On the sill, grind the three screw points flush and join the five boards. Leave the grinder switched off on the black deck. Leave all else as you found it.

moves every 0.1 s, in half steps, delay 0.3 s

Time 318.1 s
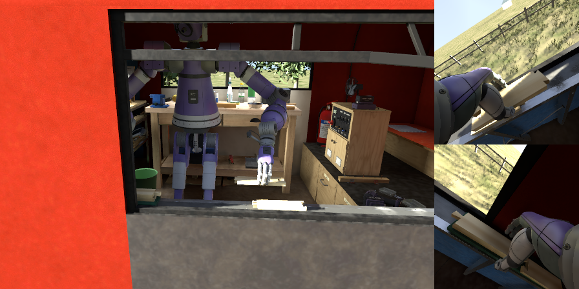C516 R400611535500600500495500400068t515505625i521589626m505588626r488588622e364548625 L548613527489599500507501600050t515475623i520409626m504410625r488410621e579540617

B500532500
B500530501
B499529501
B499528500
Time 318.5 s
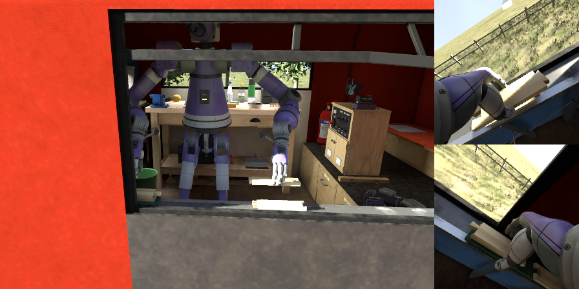C516 R415611535500600500495500400068t515505625i521589626m505588626r488588622e380548624 L563613526489599500507501600050t515475623i520409626m504410625r488410621e594540616

B500526500
B500524500
B499521500
B499519500
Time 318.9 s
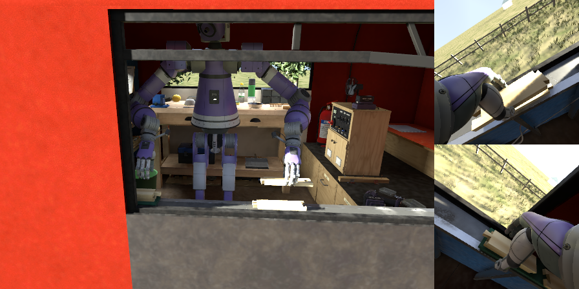C516 R428611534500600500495500400068t515505625i521589626m505588626r488588622e392548623 L575613526489599499507501600050t515475623i520409626m504410625r488410621e607540616

B500518500
B500516500
B500513500
B500511500
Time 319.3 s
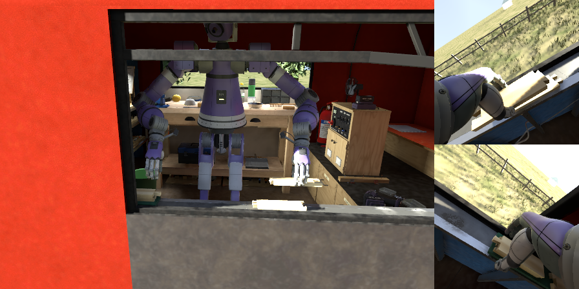C516 R437611534500600500495500400068t515505625i521589626m505588626r488588622e402548623 L584613526489599499507501600050t515475623i520409626m504410625r488410621e616540616

B500508500
B500506500
B500504500
hold
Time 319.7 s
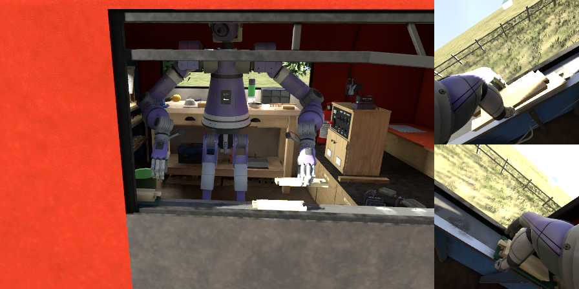C516 R442611533500600500495500400068t515505625i521589626m505588626r488588622e408548623 L590613525489599499507501600050t515475623i520409626m504410625r488410621e622540615

hold
hold
L519508495
L544518487500502500500
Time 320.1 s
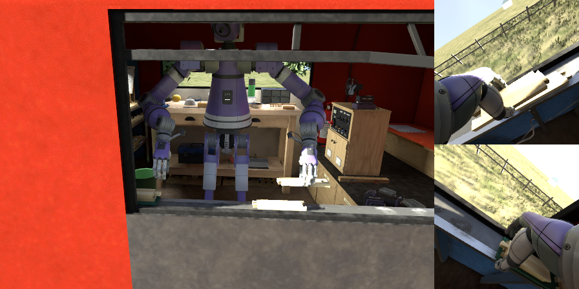C516 R444611533500600500495500400068t515505625i521589626m505588626r488588622e409548623 L591613525489599500507501600050t515475623i520409626m504410625r488410621e624540615

L574530478503504499500
L596538472
L606540467501502498500
L608542468501502496500
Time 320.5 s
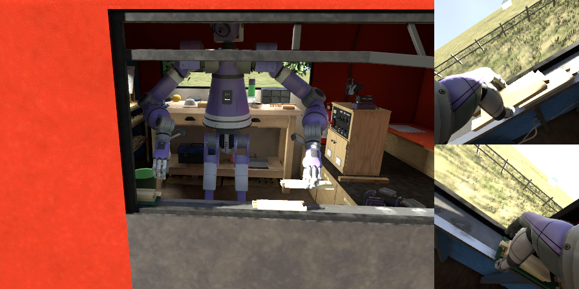C516 R443611533500600500495500400068t515505625i521589626m505588626r488588622e409548623 L597616523489599500508501600050t515475623i520409626m504410625r488410621e624539614

L590548474501502498500
L563554482501502498500
L529536492501502498500
hold
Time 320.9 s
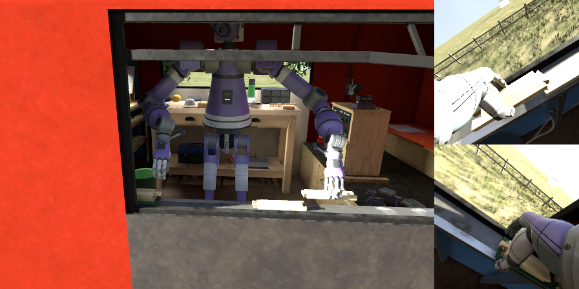C516 R443611533500600500495500400068t515505625i521589626m505588626r488588622e409548623 L619625517491600502509499600050t515475623i520409626m504410625r488410621e623538604

L502502501
hold
hold
hold
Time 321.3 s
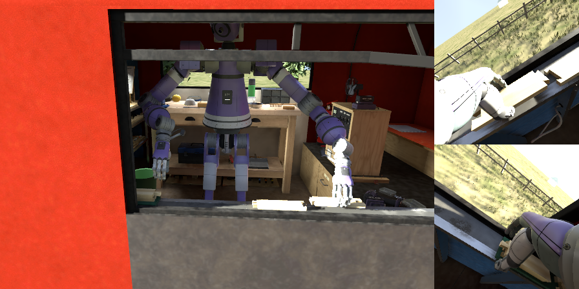C516 R443611533500600500495500400068t515505625i521589626m505588626r488588622e409548623 L625631515491600502510499599050t515475623i520409626m504410625r488410621e615543597

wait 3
L493500501
L484502502
L475504503
L469504503
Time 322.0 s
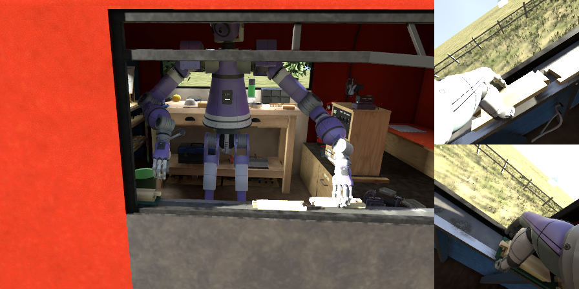C516 R443611533500600500495500400068t515505625i521589626m505588626r488588622e409548623 L625631515491600502510498599050t515475623i520409626m504410625r488410621e615543597

L471504503500498500500
L475504503
L485504500
L494504500
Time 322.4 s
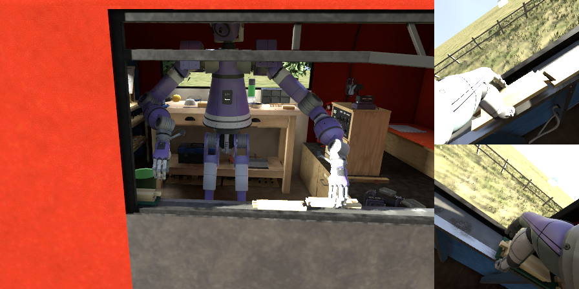C516 R443611533500600500495500400068t515505625i521589626m505588626r488588622e409548623 L620632516491600502510498599050t515475623i520409626m504410625r488410621e616544599

L499504497
L499506497
L498508499
L498510499
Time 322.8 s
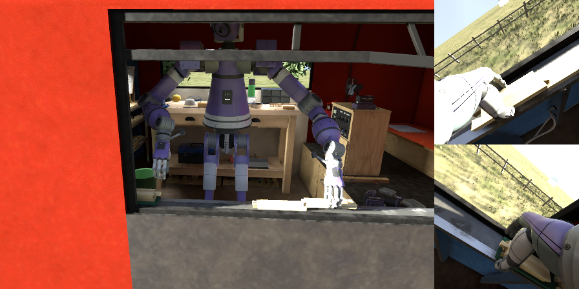C516 R443611533500600500495500400068t515505625i521589626m505588626r488588622e409548623 L617633516491600503509498600050t515475623i520409626m504410625r488410621e616544599

L500510500
L500510500
L502510501
L502510501
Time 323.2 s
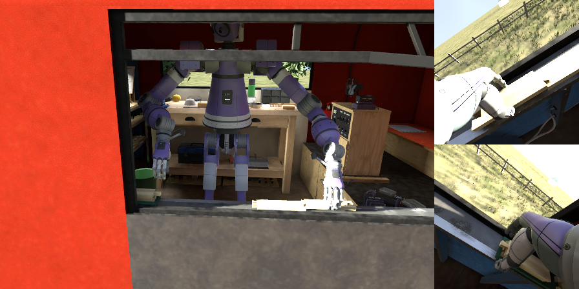C516 R443611533500600500495500400068t515505625i521589626m505588626r488588622e409548623 L617635516491600502509498600050t515475623i520409626m504410625r487410621e614545598

L500506500
L500504500
hold
Lt500473490i501516500
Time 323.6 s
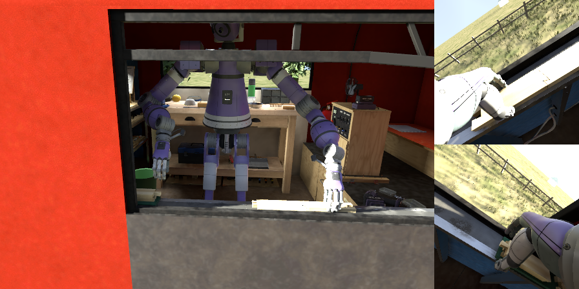C516 R443611533500600500495500400068t515505625i521589626m505588626r488588622e409548623 L617637516491600502509498600050t515475623i520409626m504410625r487410621e612546597

hold
hold
L500500500
hold
hold
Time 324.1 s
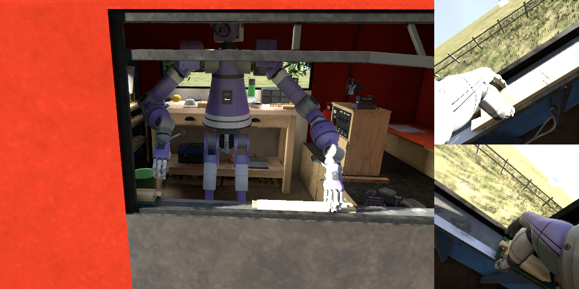C516 R443611533500600500495500400068t515505625i521589626m505588626r488588622e409548623 L617637516491600502509498600050t515475623i521409626m504410625r488410621e612547597

hold
L500500500
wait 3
R498500499t500496500i500504500m499505500r500505500 Lt500481494i500512500m501507500r500503500
R496502499t500492500i500508500m499509500r500509500 Lt500494499i500503500m500502500r500501500
R494502500 Lt500501500i500499500m500499500r500499500
R490502498501500498500 Lt500501500i500499500m500499500r500498500
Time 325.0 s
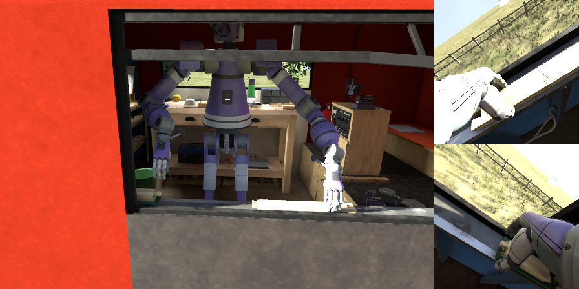C516 R443611533500600500495500400068t515505625i521589626m505588626r488589622e409548623 L617637516491600502509498600050t515475623i521409626m504409625r488410621e612546597

R486504497499500497500 Lt500501500i500498500m500498500r500498500
R483506495499500497500 Lt500502500i500498500m500498500r500497500
R477508497500500496500 Lt500508500i500495500m500495500r500496500
R472508495 L500496500t500514501i500495500m500497500r500498500
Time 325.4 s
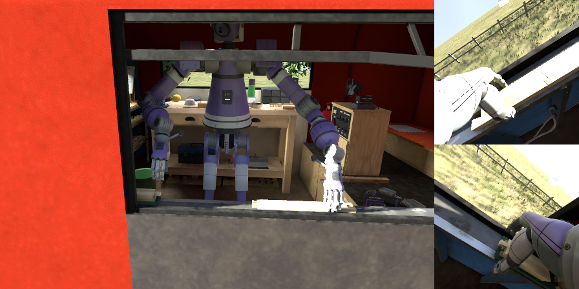C516 R442612533501600500495500400084t515497625i521596626m504597626r488597622e409547623 L617637516491600502509498600054t515477623i521407626m504408625r488408621e612546597

R472510495499500497500 L500474500t500515501i500497500m500499500r500501500
R470510494500500496500 L495450502i500501500m500503500r500504500
R468510494500498496500 L467438508501500498500i500503500m500504500r500505500
R468510494500498496500 L431438515500500496500i500504500m500505500r500505500
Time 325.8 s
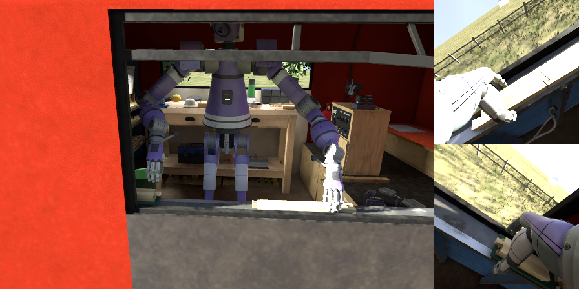C516 R437614532503600500495500400085t515497625i521596626m504597626r488597622e407545623 L617636516491600502509498600069t515487624i521402626m504404625r487405621e612546597

R467510495500500496500 L401448521500498496500i500504499m500505500r500503500
R467510495500500496500 L388458522500496496500i500504499m500504500
R468510494500500496500 L386462521498496495500i500503500
R470510494 L389462520498498495500i500503500
